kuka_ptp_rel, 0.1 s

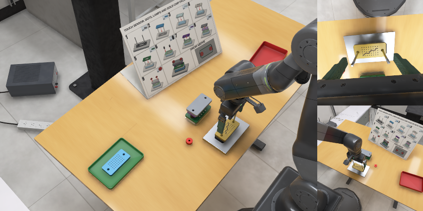R joints 8 28 111 0 41 -9, 401 -115 873, -1 0 -100, -1 100 0, 110. Torso joints 421. Base. Camera 133 565 1863, 40 -45 -80, -75 -66 0

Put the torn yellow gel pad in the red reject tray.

PTP_REL {A1 0.03, A2 2.09, A3 0.36, A4 -0.01, A5 -2.46, A6 -0.02}
